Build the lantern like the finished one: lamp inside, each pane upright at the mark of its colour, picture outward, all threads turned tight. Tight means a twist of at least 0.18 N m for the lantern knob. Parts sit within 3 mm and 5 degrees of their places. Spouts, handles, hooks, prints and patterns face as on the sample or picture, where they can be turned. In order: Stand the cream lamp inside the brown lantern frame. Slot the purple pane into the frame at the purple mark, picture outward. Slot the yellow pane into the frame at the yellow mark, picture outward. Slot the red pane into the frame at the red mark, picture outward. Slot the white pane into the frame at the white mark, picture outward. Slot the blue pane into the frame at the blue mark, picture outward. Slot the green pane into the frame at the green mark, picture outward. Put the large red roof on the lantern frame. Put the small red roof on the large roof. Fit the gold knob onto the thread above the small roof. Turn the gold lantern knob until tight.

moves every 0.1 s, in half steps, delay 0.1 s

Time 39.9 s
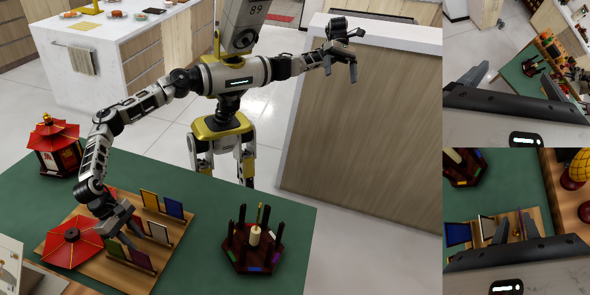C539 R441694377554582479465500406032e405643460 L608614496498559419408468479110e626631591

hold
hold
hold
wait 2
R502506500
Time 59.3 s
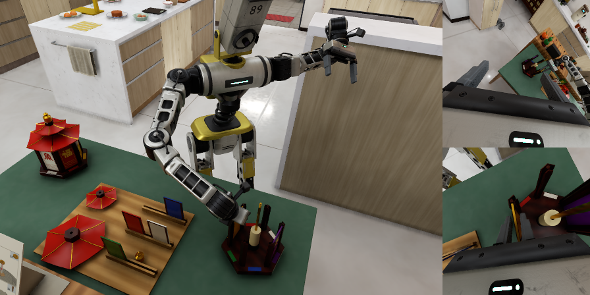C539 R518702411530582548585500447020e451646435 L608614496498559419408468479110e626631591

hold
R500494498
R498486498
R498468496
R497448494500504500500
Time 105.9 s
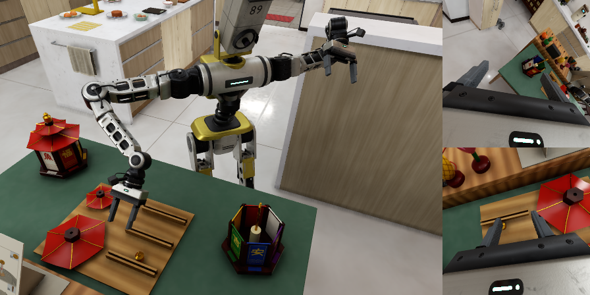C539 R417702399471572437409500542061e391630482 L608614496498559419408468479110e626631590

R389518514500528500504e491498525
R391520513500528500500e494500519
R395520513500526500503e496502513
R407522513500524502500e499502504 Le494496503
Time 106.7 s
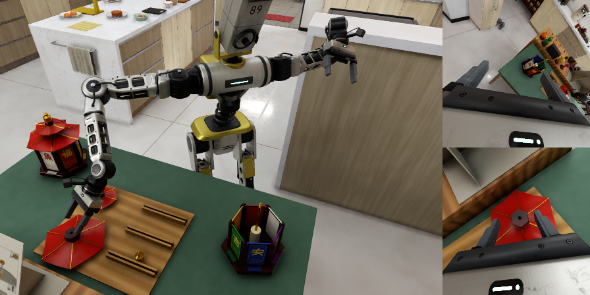C539 R376711404451572451429500571072e389629488 L608614496498559419408468479110e626631591

hold
hold
hold
R500504498
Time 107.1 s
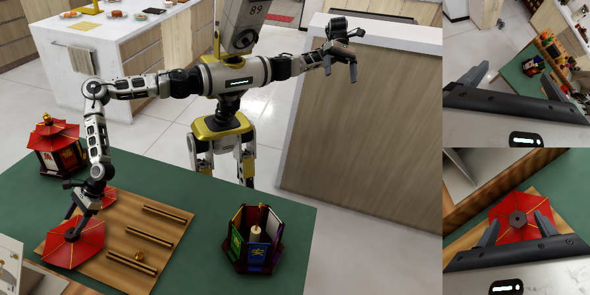C539 R375712404450572451430500571072e389630487 L608614496498559419408468479110e626631591

R498512496
R496522497
R493530495
R493534493
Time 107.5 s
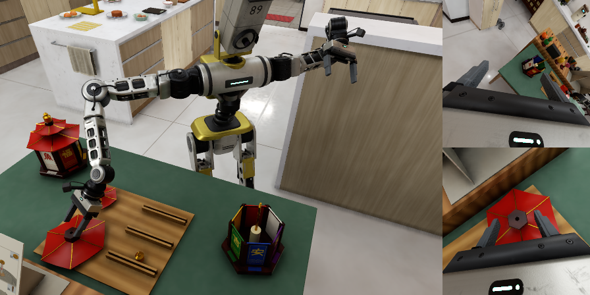C539 R375715403450572451430500571072e390630485 L608614496498559419408468479110e626631591

R493534493
R495526495
R496516499
hold
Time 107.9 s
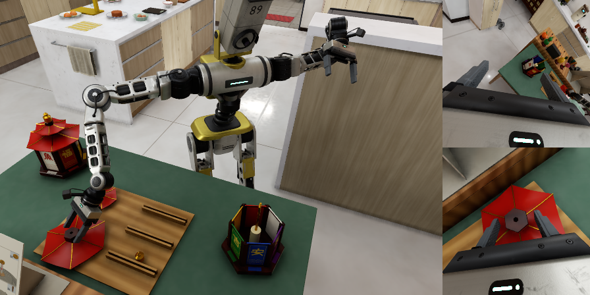C539 R374722402450572451430500571072e392632479 L608614496498559419408468479110e626631591

R498502500
R500500500500500500466
hold
R500500500
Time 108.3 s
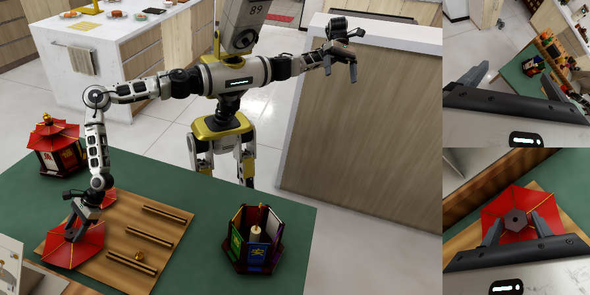C539 R373722402450572451430500571044e392632479 L608614496498559419408468479110e626631591

hold
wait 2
R500490498
R502478500500498500500
R510454497500494500500
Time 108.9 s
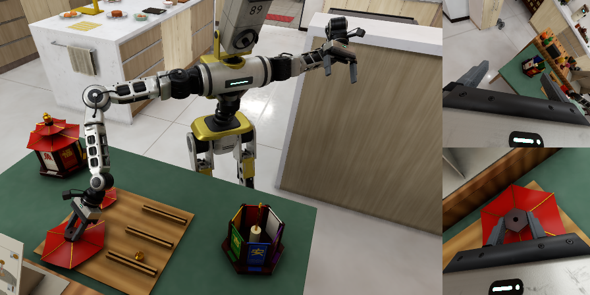C539 R373721402451572451429500571045e392631480 L608614496498559419408468479110e626631591

R524438497498488500500
R552432498498482500500
R578436496500478500500
R594440494500476500500
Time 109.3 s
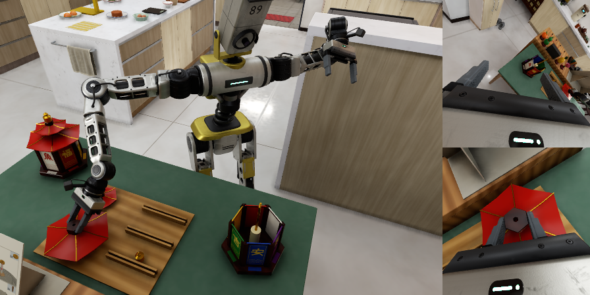C539 R381709401456572447423500563045e389629487 L608614496498559419408468479110e626631591

R600446494498476500500
R602450495498476500500e498504502
R602452495498476500500e501508496
R602452495500476500500e503506490
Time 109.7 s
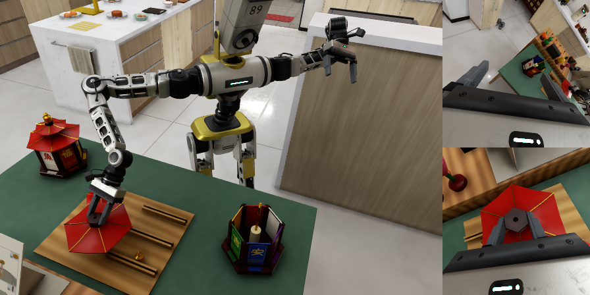C539 R403698400466572440413500549045e388628490 L608614496498559419408468479110e626631591

R602452495500476500500
R604452495498478500500
R602454497498478500500
R602454495500476500500
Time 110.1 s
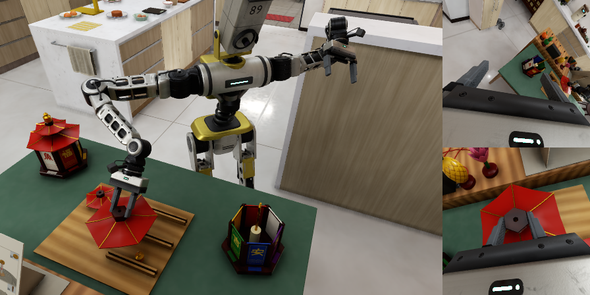C539 R425688400476572435406500534045e389629487 L608614496498559419408468479110e626631591

R602452495500476500500
R602452497498478500500
R602452497498478500500
R602452497500476498500
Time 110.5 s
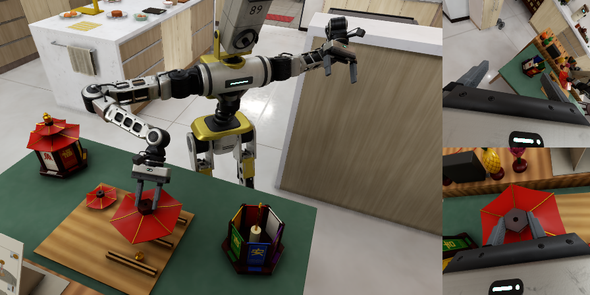C539 R447679399488572432401499517045e393630477 L608614496498559419408468479110e626631591

R602452497500476498500
R600454498498478500500
R602452497498478500500e547484436 Le502500500
R602452497500476500500e549476440
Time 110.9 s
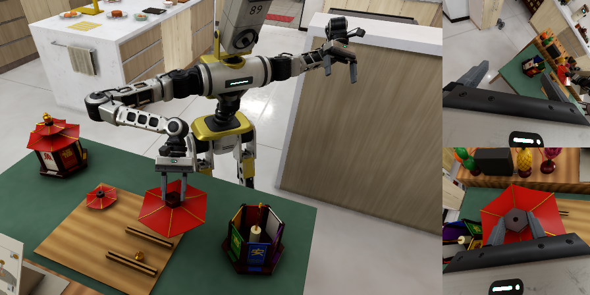C539 R469669398500572431400499500045e400629464 L608614496498559419408468479110e626631591

R600452498500476500500
R601454500500478498500
R603452499498478498500
R603450499498478500500
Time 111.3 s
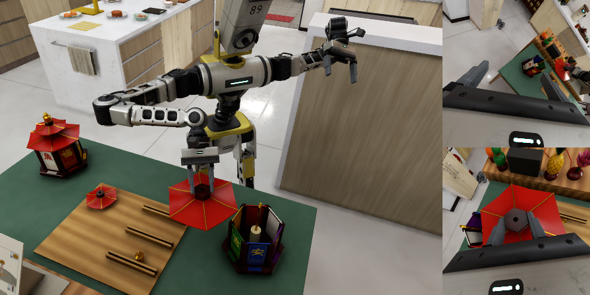C539 R491659398512573432402500482045e412625451 L608614496498559419408468479110e626631591

R601452500498476500500
R601454500500476498500e570476463
R603460499500478498500e572474467
R605476501498476500500e575480471
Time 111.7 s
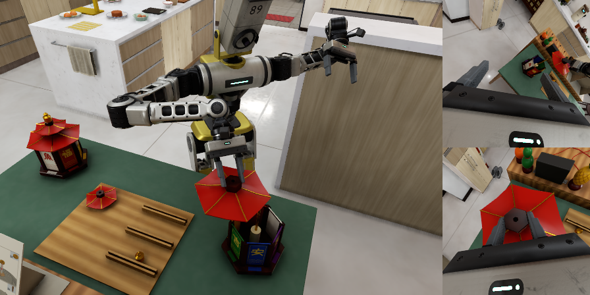C539 R513650398524573435406500466045e427620441 L608614496498559419408468479110e626631591

R601498502498476500500e570494475
R573528501500484498500e548512482
R540548501500490498500e527520491
R516546500
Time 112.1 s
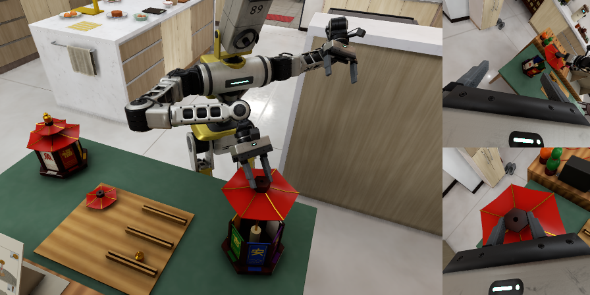C539 R532652398532572439412500453045e442619436 L609614496498559419408468479110e626631591

R504530501
R500510502
hold
hold
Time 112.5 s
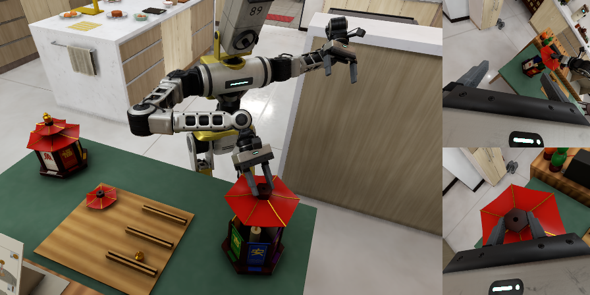C539 R533658398533572439412500452045e443622435 L608614496498559419408468479110e626631590

hold
R498506500
R498512500
R498514500
R500512502
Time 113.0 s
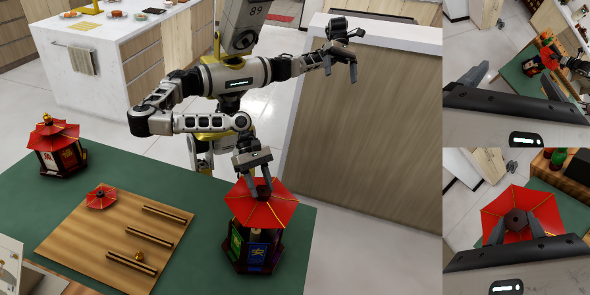C539 R533660398533572439413500452045e443623435 L608614496498559419408468479110e626631590

R500514502
R500512502
R500512500
R498516500
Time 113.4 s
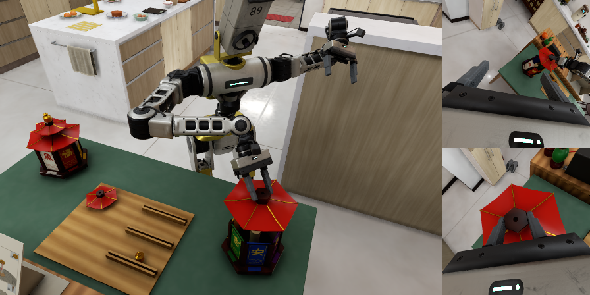C539 R533663398533572439412500452045e443625435 L608614496498559419408468479110e626631590

R498528500
R500538502
R500548502
R500550502
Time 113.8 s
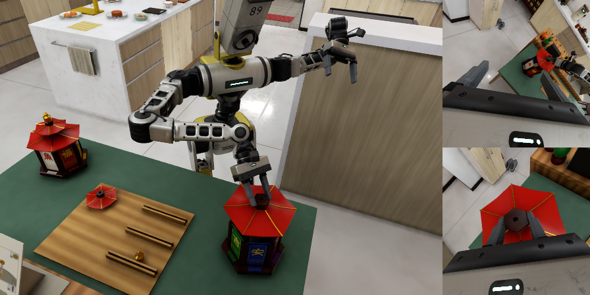C539 R533670398533572439412500452045e443628435 L608614496498559419408468479110e626631590

R500552500e504518500
R500548500
R498540502
R498530502
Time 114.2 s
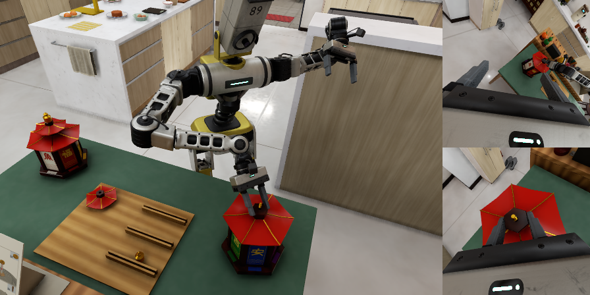C539 R533682398533572439412500452045e443633435 L608614496498559419408468479110e626631590

R500520502
R500512500
R500506500
hold
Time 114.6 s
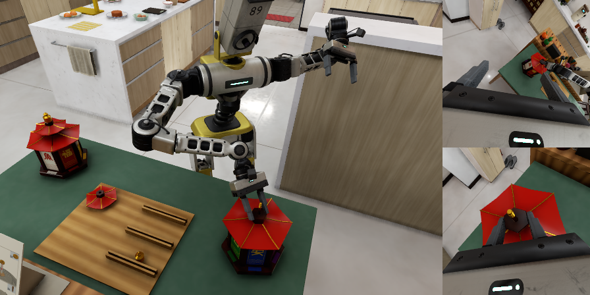C539 R533686398534572439413500452045e443636435 L608614496498559419408468479110e626631590

hold
R500502500500502500513
hold
hold
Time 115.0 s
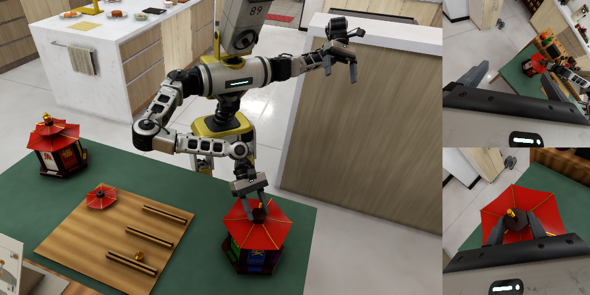C539 R533686398533572439412500452058e443636435 L608614496498559419408468479110e626631590

hold
R499496504
R495488511
R488476520
R482462530500504500500
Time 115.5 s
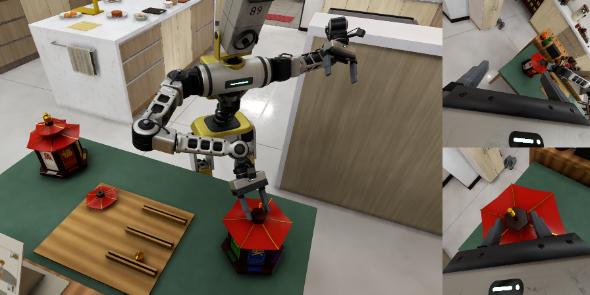C539 R532685399533572439412500452058e442635435 L608614496498559419408468479110e626631590

R470456536500512500500
R458458535502524502500
R441474527502534502500
R424494517500538500500e479490509
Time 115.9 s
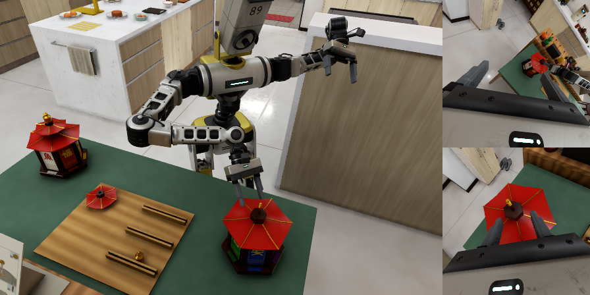C539 R526677406527572436408500461058e439632436 L608614496498559419408468479110e626631590

R412510509500540500500
R408516505502538500500
R406522506502538502500
R404522506500538502500
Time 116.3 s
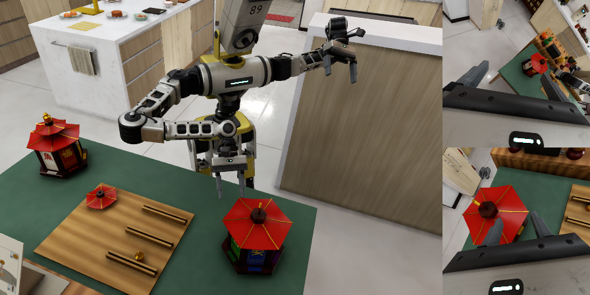C539 R508678409509573432401500488058e432632439 L608614496498559419408468479110e626631591

R404524506500538502500
R404524506500538500500
R404524510502538500500e455504530
R405524512502538500500e453498530 Le498500498
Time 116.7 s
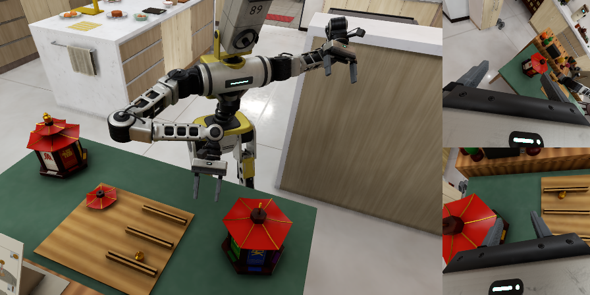C539 R488683410489573432401500516058e422635444 L608614496498559419408468479110e626631591

R405524514500538500500
R407524517500538500500
R408524519502538500500
R408524523502538502500
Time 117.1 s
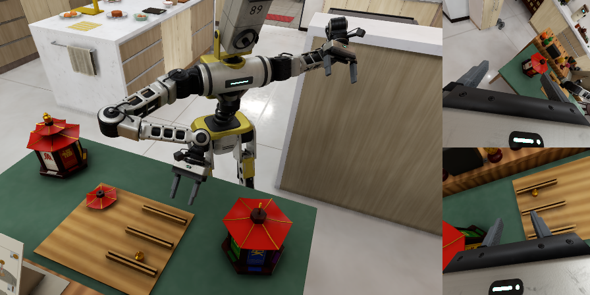C539 R467688413471573438410501544058e412635451 L608614496498559419408468479110e626631591

R410524525500538502500
R413524527500538500500
R411524529502538500500
R411524533502538500500
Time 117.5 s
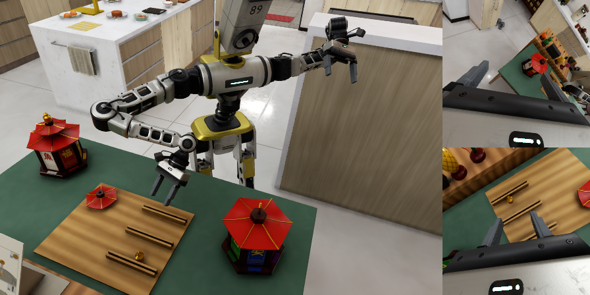C539 R447693418455574450426500567058e404635460 L608614496498559419408468479110e626631591

R414526537500538500500
R416524537500538500500
R416524539500538498500
R417524543500538498500
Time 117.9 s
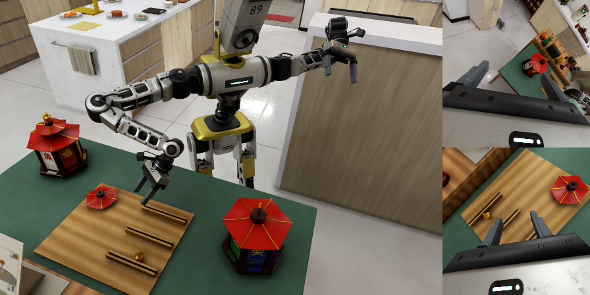C539 R428698426443574465448500585058e397633470 L608614496498559419408468479110e626631591

R417524544502538500500
R419524546502538500500
R421526548500538500500
R422524550500538500500
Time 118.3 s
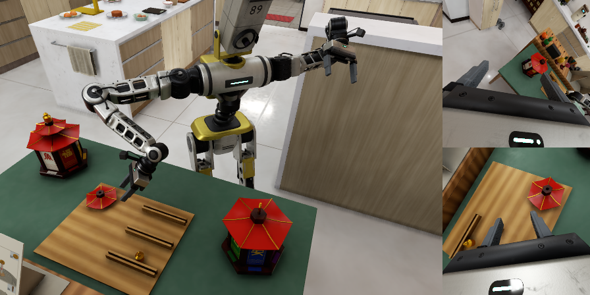C539 R410704435436575483474500597058e392630480 L608614496498559419408468479110e626631591

R422526550500538500500
R422528550500536498500e487492540
R429528547500534498500
R441528542500530500500
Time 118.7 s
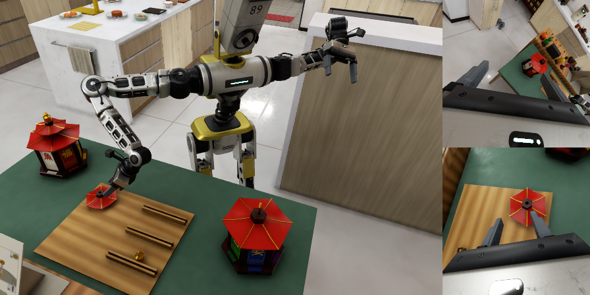C539 R393710446434575502502500600058e389627488 L608614496498559419408468479110e626631591

R458526531500522500500
R476522515500512500500
R489516505
hold
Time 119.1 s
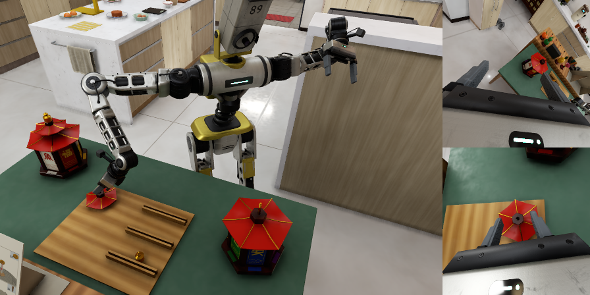C539 R383716453435575513520500598058e389626490 L608614496498559419408468479110e626631591

hold
R502500500
hold
R500504500
R498512500
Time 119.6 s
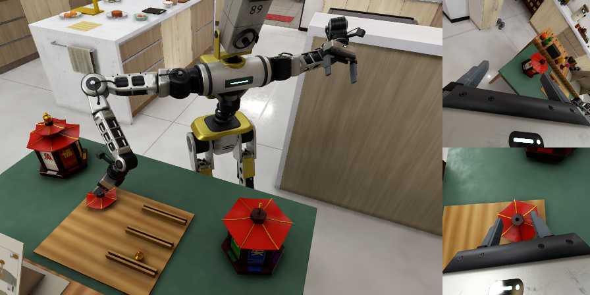C539 R383716453435575513519500598058e389626490 L608614496498559419408468479110e626631591

R494522501
R490534501
R490536501
R492528501
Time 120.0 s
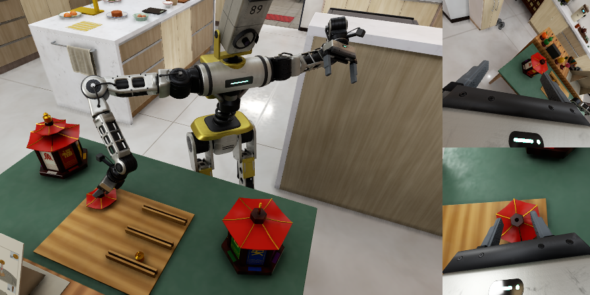C539 R382721453435575513519500598058e389627487 L608614496498559419408468479110e626631591

R496516500
hold
R500502500
R500500500500500500464
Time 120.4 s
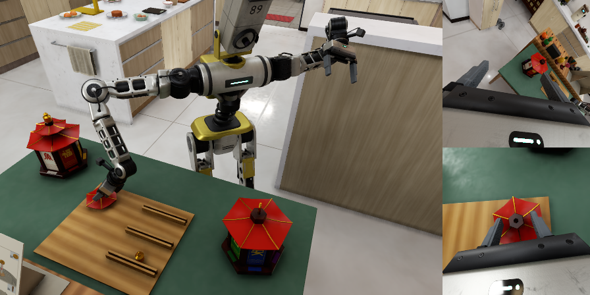C539 R381725453435575513519500598058e390628485 L608614496498559419408468479110e626631591

hold
R500500500
hold
hold
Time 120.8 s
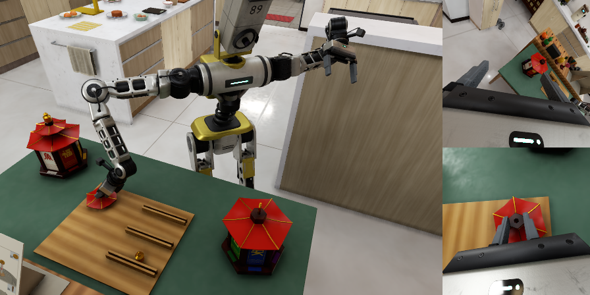C539 R381725453435575513519500598029e390629484 L608614496498559419408468479110e626631591

hold
R500492500500500500504
R502478500500498500500
R505460495500492500500
R513448488500482500500
R531444474500474500500
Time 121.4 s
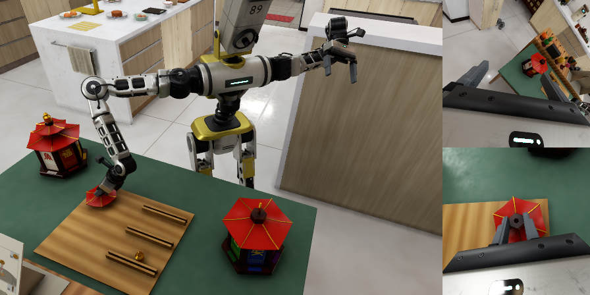C539 R381721452435575511517500599029e389627488 L608614496498559419408468479110e626631591

R554448461500468500500
R567452452500464500500
R572456447500462500500
R576460446500462500500
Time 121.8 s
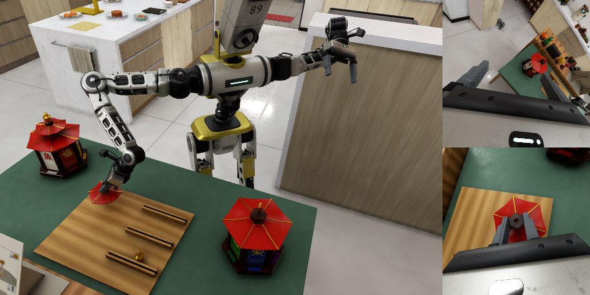C539 R391709445435575496494500600029e388625491 L608614496498559419408468479110e626631591

R580462446500462500500
R582462446500464500500
R582462446500464500500
R582462446498462500500
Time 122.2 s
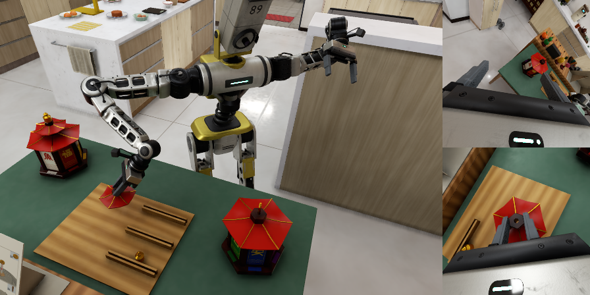C539 R408701433438576478466500594029e390627484 L608614496498559419408468479110e626631591

R584462449498462500500
R585462453500464500500
R587462453500464500500
R587462455500462500500
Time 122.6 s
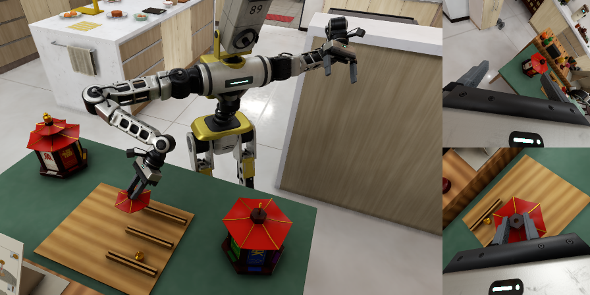C539 R427692422447575462442500581029e394631475 L608614496498559419408468479110e626631591

R588462459500462500500
R590462463500462500500e532500450
R590462465500464500500
R591462467498464500500
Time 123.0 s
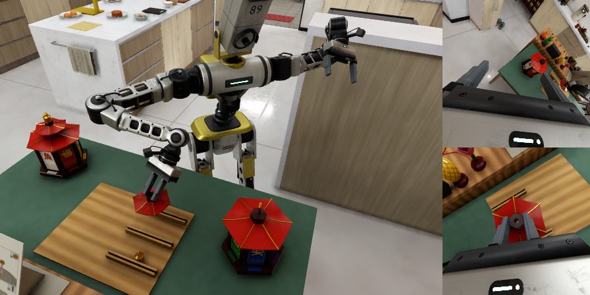C539 R449683412461575447419500559029e402632461 L608614496498559419408468479110e626631591

R593464468500462500500
R593462470500462500500
R594460474500462498500
R594462478500464498500e543484460
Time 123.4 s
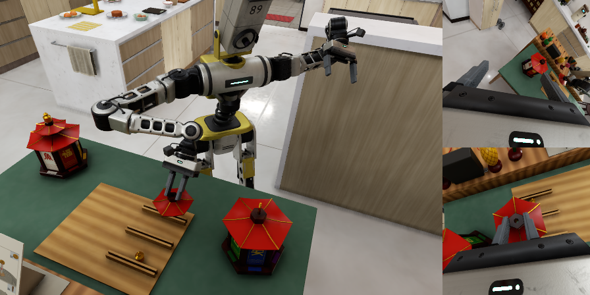C539 R466676406475575439407499537029e409632454 L608614496498559419408468479110e626631591

R596462480500464500500
R599462482498462500500
R599462484500462498500
R597460488500462498500
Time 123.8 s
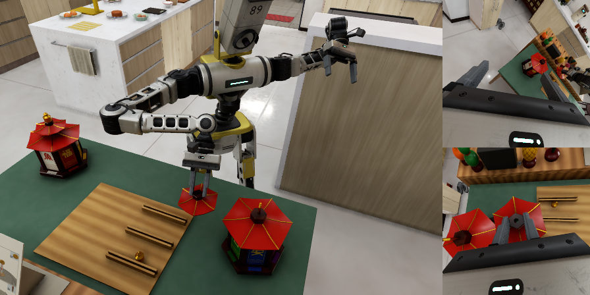C539 R487668402493575435401499510029e419629446 L608614496498559419408468479110e626631590

R598462490500462500500
R599462490498464500500
R599464490498464500500
R598470492500462500500e554484479
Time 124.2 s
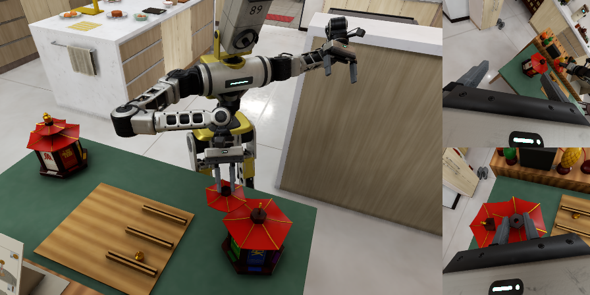C539 R508660400511575435402500483029e431627439 L608614496498559419408468479110e626631590

R594480492500464498500e550486484 Le500500500
R582498494500470498500
R564516496500476500500
R536522498500486500500
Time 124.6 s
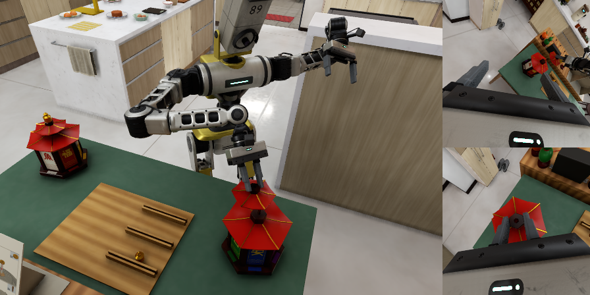C539 R529656398527575440409500458029e442624435 L608614496498559419408468479110e626631590

R510524499
R500514500
hold
hold
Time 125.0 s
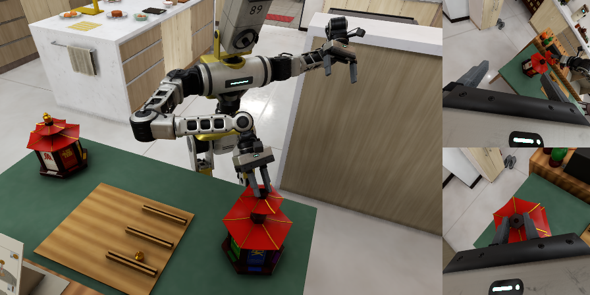C539 R533660398531575442412500452029e445627435 L608614496498559419408468479110e626631590

R500506500
R500514500
R500518500
R500516500
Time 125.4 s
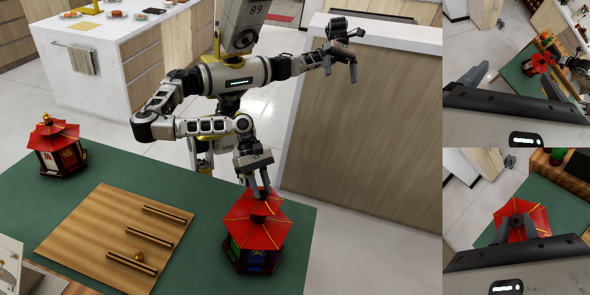C539 R533662398531575442412500452029e445628435 L608614496498559419408468479110e626631590

R498516500
R498514500
R500514500
R500516500
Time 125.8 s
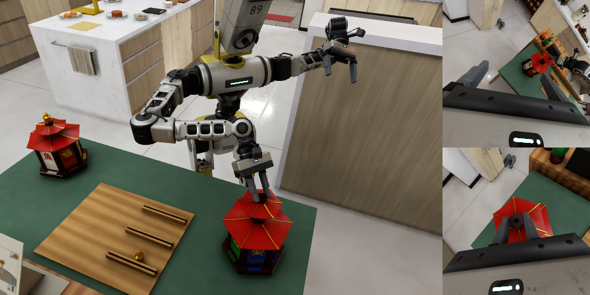C539 R533665398531575442412500452029e444629435 L608614496498559419408468479110e626631590

R500528500
R500538500
R500536500
R500528500
